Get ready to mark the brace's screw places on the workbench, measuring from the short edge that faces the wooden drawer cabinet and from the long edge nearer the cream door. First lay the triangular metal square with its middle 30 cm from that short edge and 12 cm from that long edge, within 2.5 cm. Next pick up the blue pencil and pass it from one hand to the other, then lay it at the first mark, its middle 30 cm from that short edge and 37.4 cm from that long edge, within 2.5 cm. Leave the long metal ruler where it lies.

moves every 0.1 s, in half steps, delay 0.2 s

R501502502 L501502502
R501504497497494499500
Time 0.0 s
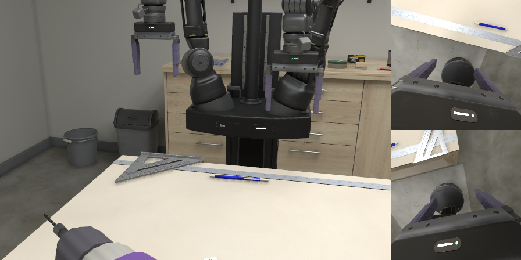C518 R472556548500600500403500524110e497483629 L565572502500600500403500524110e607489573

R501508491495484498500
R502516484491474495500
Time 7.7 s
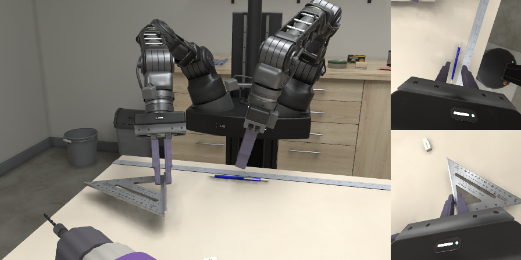C518 R485597441505587450400503495011e473532561 L529596471474597505519500598034e590516539

R497516493498532501500
R497512499498524501500
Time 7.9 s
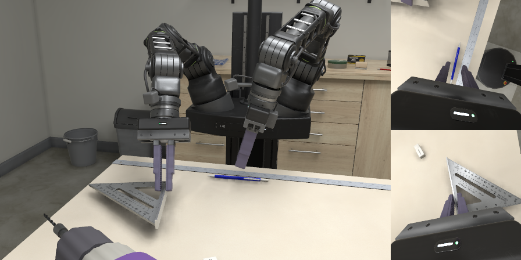C518 R485599438498587450400503509011e479534557 L529596471474597505519500598034e590516539

R499506503500514500500 L501502502
R500502504501504502500
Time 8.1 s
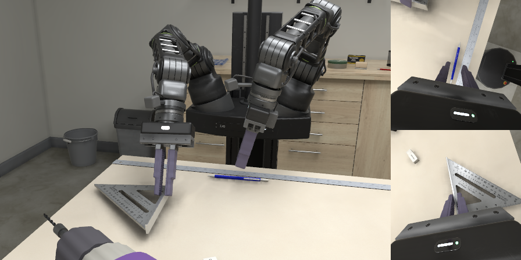C518 R485601437492586450402503520011e483535556 L529596471474597505519500598034e590516539

hold
hold
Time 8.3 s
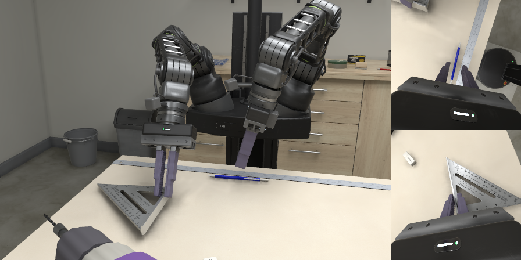C518 R485601437491586451403503524011e484536555 L529596471474597505518500598034e590516539

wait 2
L502502504
R500500504 L502502506
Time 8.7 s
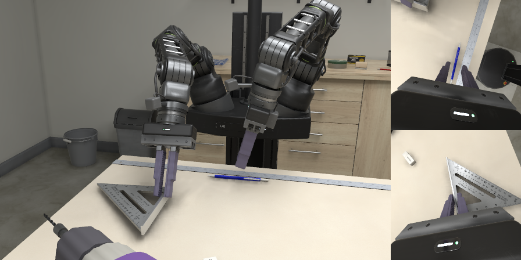C518 R485601437490587451403502524011e484536555 L529596471474597505518500598034e590516539

hold
hold
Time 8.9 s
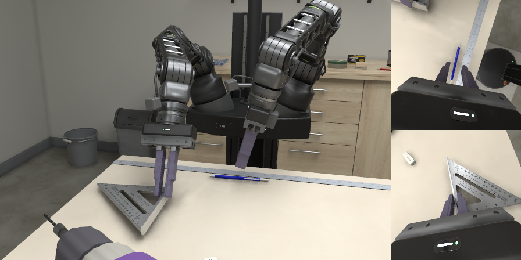C518 R485601437490587451403502524011e484536555 L529597471474597505518500598034e590516539

hold
R500508504
R500516504
